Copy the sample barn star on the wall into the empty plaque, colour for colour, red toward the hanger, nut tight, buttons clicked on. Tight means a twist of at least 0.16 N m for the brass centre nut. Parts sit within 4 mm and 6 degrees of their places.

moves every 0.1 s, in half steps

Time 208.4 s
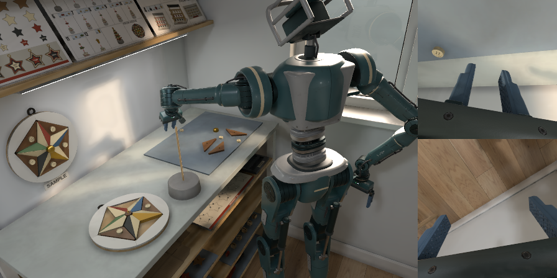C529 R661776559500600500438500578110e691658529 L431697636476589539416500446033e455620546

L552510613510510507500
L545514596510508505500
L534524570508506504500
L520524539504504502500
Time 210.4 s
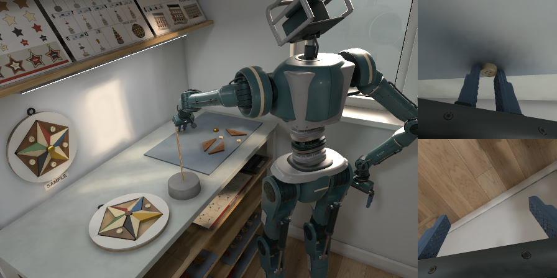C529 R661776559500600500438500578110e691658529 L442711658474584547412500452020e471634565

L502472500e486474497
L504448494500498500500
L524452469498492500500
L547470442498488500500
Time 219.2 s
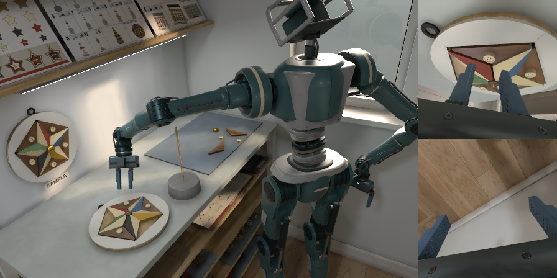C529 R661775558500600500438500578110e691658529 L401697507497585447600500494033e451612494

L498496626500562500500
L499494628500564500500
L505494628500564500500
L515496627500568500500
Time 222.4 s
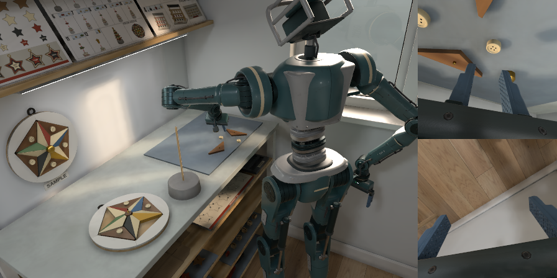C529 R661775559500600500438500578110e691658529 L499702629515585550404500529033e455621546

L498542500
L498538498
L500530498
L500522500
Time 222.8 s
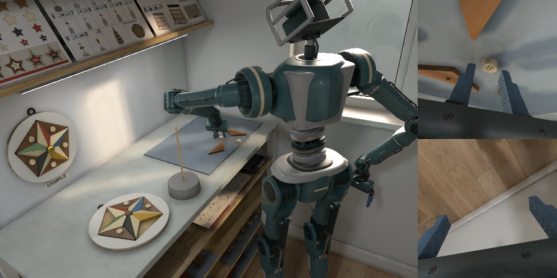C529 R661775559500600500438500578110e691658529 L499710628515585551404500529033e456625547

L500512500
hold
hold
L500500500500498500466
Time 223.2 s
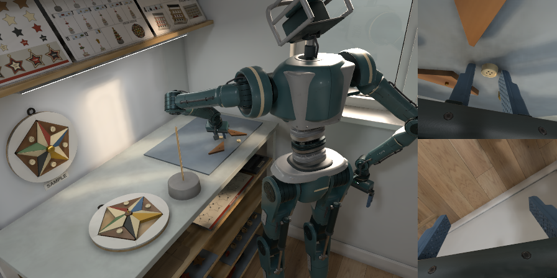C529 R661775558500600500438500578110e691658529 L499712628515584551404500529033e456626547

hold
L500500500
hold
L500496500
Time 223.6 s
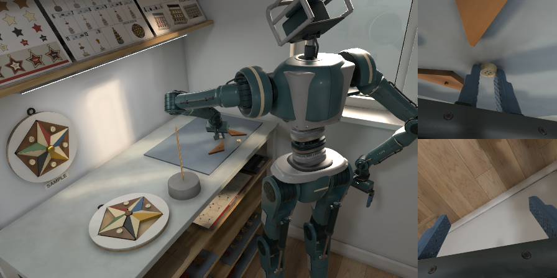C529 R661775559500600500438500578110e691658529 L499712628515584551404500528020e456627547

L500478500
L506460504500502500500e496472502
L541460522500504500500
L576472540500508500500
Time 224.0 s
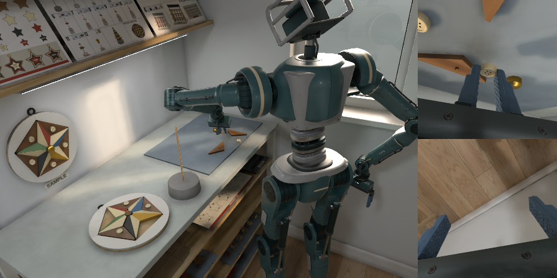C529 R661775558500600500438500578110e691658529 L504705631516584551405500530020e456623548

L588486545500508500500
L576496538500506500500
L545502520500504500500
hold
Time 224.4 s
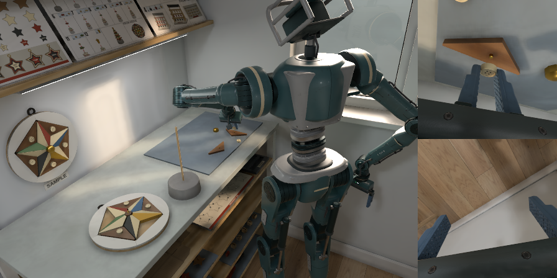C529 R661775559500600500438500578110e691658529 L517704638518585550406500534020e463626559

hold
hold
L498510500
L498518502
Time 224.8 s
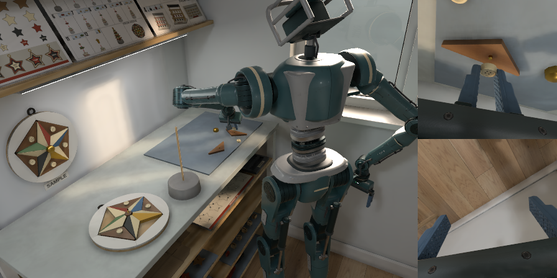C529 R661775559500600500438500578110e691658529 L517705638518585550406500534020e463626559

L498518500e506502506
L500514500e504498506
L500512500e504504502
L500512500e502508500
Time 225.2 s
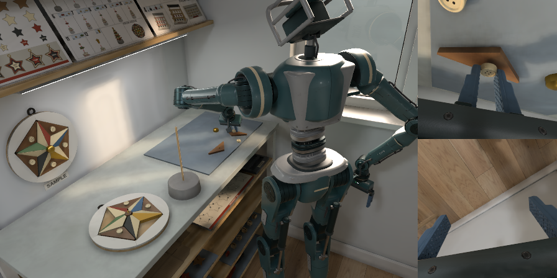C529 R661775559500600500438500578110e691658529 L517708638518585550406500534020e464627560

L500512500
L500514500
L500518500
L500516500
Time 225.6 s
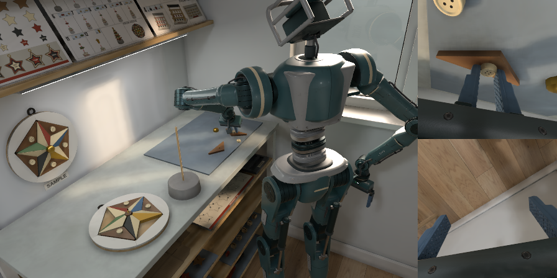C529 R661775558500600500438500578110e691658529 L517710638518584551406500534020e465628560

hold
hold
L500508500
L500500500
L500482500
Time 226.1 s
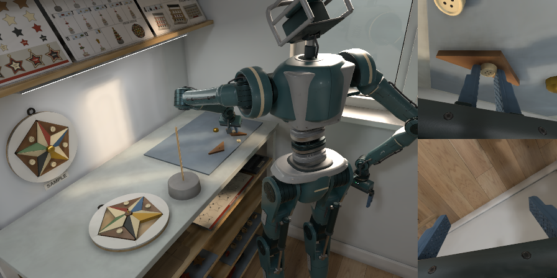C529 R661775559500600500438500578110e691658529 L517709638518585550406500534020e464628560

L500460500
L500438500
L494430498
L472444495500494500500
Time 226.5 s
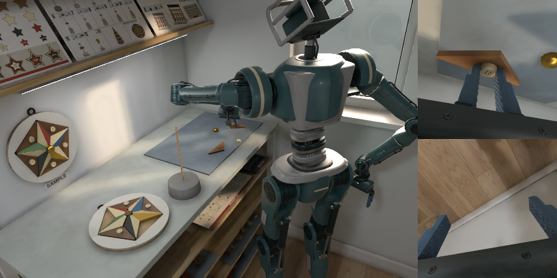C529 R661775558500600500438500578110e691658529 L516696638518584551406500533020e462622558

L444468489500486500500e476474467
L413484479500478500500e469482448
L387486474500472500500e465484434
L377486472500468500500e468484428
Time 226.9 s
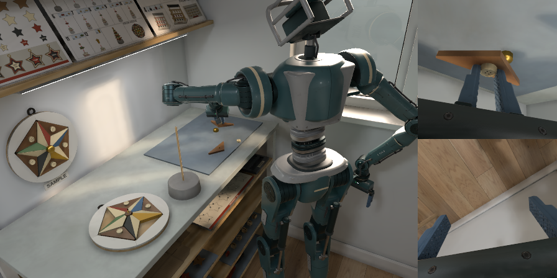C529 R661775559500600500438500578110e691658529 L495692633509584553401500516020e455617548

L375486470498468500500
L375488470498468500500
L375486470500468502500
L378488460500466502500
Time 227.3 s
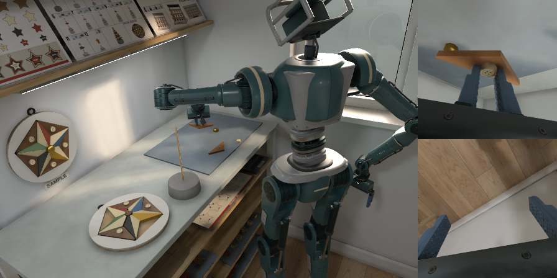C529 R661775559500600500438500578110e691658529 L469689626496585553400500492020e450615533

L382490450500464502500e489488435
L385492442500464500500e491486433
L387490440500464500500
L389492436500462500500
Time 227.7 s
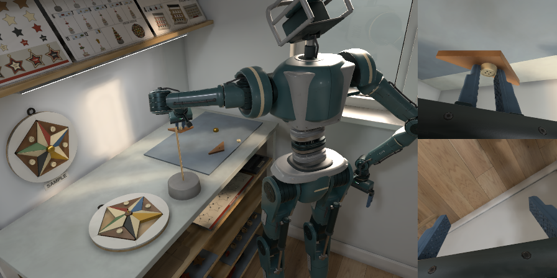C529 R661775559500600500438500578110e691658529 L444687613482585550406500465020e448613518

L391492434500462502500
L396494427500462502500
L402496419498460500500
L410498411500460500500
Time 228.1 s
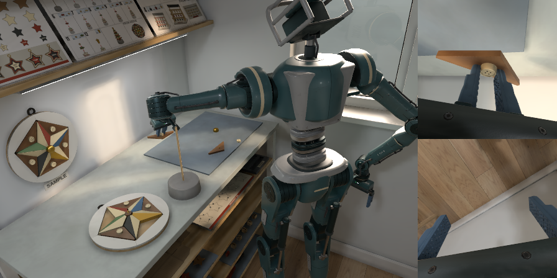C529 R661775558500600500438500578110e691658529 L422686596468585542420500440020e449613505

L417500406500460500500
L419502400500460502500
L421502398500460502500
L429502394500462500500
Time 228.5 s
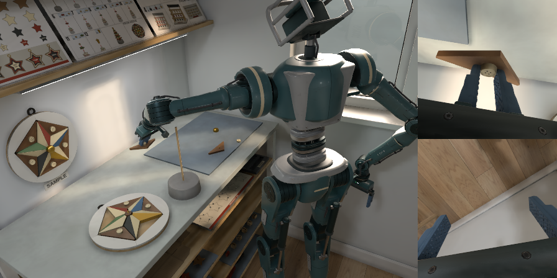C529 R661775559500600500438500578110e691658529 L405686574456584531442500418020e451611493

L440504391498462500500
Re500500502 L452506385498462500500e521500447
L458510380500462500500
L460510380500462500500
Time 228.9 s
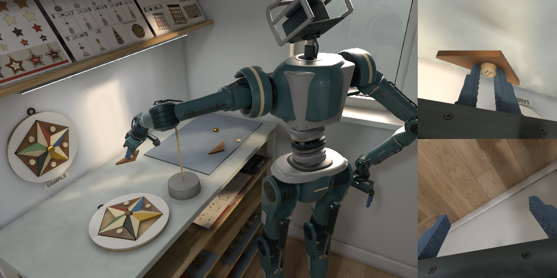C529 R661775559500600500438500578110e691658530 L395688549450585517468500405020e456611482

L462510378498462502500
L466510378500464502500
L474512375500466500500e526496455
L485514373500466500500e528498455
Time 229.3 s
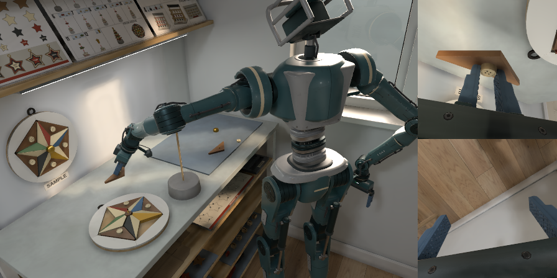C529 R661775559500600500438500578110e691658530 L388691522447585503494500400020e461610472

L492514375500468500500e530500457
L496514376500470500500e532498460
L498516374500468500500e528498465
L497516372498468500500e526500471
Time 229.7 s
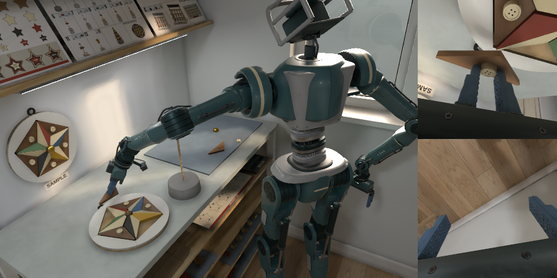C529 R661775559500600500438500578110e691658530 L388694498447585492515500401020e468609464

L496514380498470500500
L499510406500478500500
L499506438500484500500
L500504468
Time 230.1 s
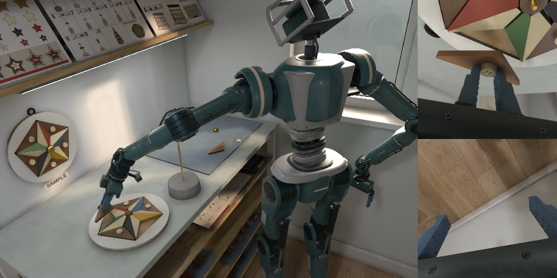C529 R661775558500600500438500578110e691658529 L387697476450585482533500406020e472609460

hold
hold
hold
L498532502500498500500
L496562502
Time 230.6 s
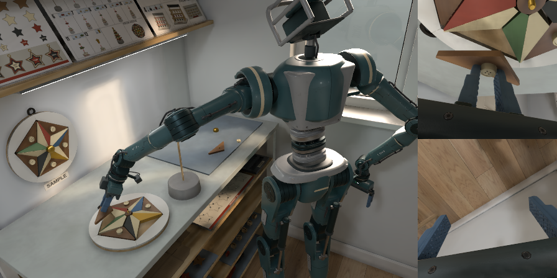C529 R661775558500600500438500578110e691658530 L387699476450585482534500406020e471610461

L496552502
L500526500
L504508500
L504504500
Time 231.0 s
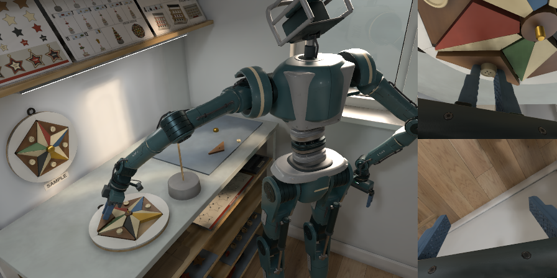C529 R661775559500600500438500578110e691658530 L387707476450585482534500406020e468613464

L502506500
L500508500
L500508500
L500508502
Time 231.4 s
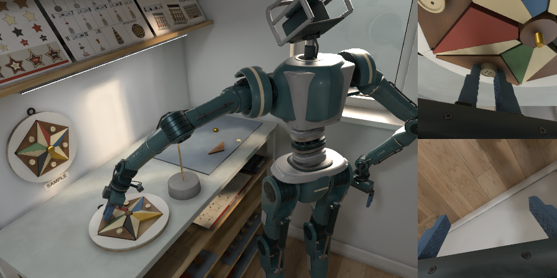C529 R661775559500600500438500578110e691658530 L387709476450585482534500406020e467613465

L500508502
L500508500e502508500
hold
hold
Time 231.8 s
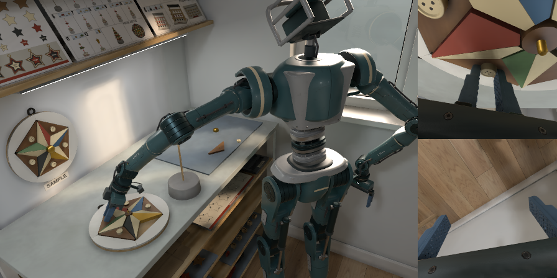C529 R661775559500600500438500578110e691658530 L387710476450585482534500406020e467614465

hold
L500500500500500500510
L500500500500500500505
hold
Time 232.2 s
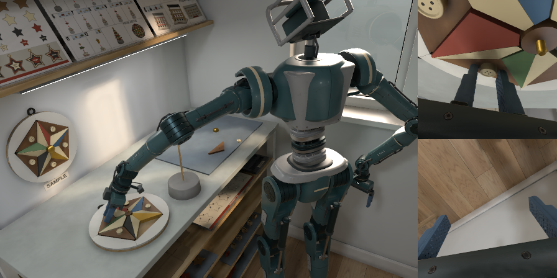C529 R661775559500600500438500578110e691658530 L387710476450585482534500406025e467614465

hold
L500496500
L500478500
L502456500
L504446508500506500500
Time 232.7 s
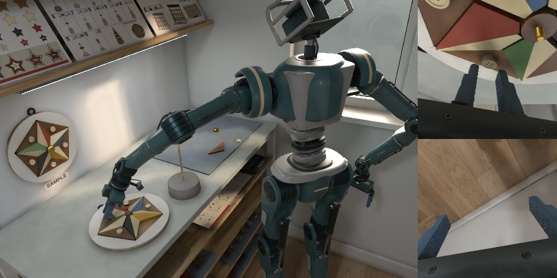C529 R661775559500600500438500578110e691658530 L387705476450585482534500406025e469612463

L507452522500516496508
L515470555501540490500
L523486589503562486500
L528494610501576484500e496488506
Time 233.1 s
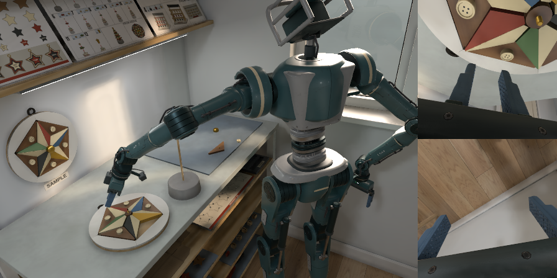C529 R661775558500600500438500578110e691658529 L390698487452588496507500400033e471607460

L530496618497584482500e487502511
L532496618495586482500e481510519
L534496618493588484500e472512529
L540496612489588485500e468514536
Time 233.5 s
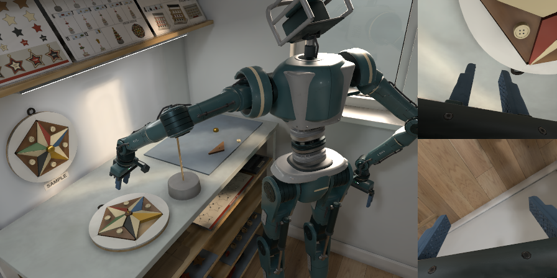C529 R661775558500600500438500578110e691658530 L397697513469593519446500416033e467608465

L544494608487588485500e466512542
L551498603485586487500e463510550
L553498599484586491500e463508556
L553498597482586493500
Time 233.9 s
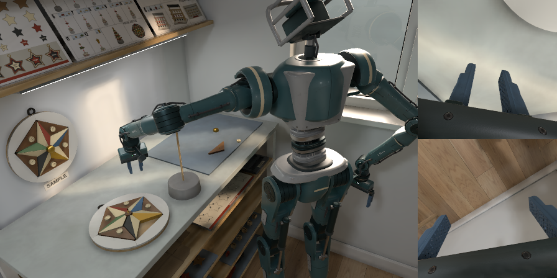C529 R661775559500600500438500578110e691658530 L408695536492597521406500467033e459610475

L553498597482586497500
L557498595482586499500
L563500591482586503500
L570500586484586505500
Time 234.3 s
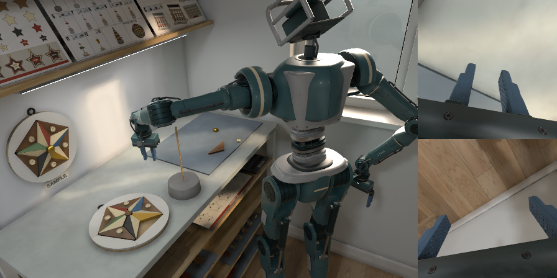C529 R661775559500600500438500578110e691658530 L420695556503600509405500531033e452611491

L574500580484586507500
L574500580485586511500
L574500580487584513500
L576500578491584514500e492500574
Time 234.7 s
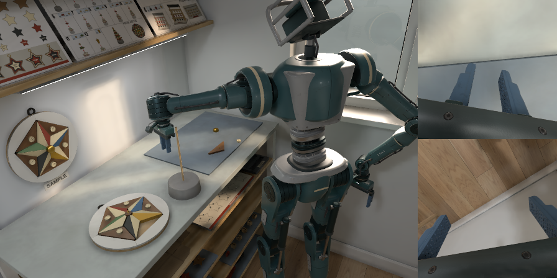C529 R661775559500600500438500578110e691658530 L434695572498600498437500577033e449613507

L580502572493584516500
L587502569497586518500
L593504563499586516500
L595502559501586516500
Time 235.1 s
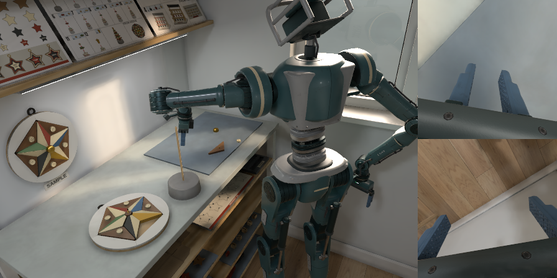C529 R661775559500600500438500578110e691658530 L455695589482598501504500600033e448613521

L597502559505586516500e507500560
L597504557509584516500
L601504557511586515500
L606504549511586513500
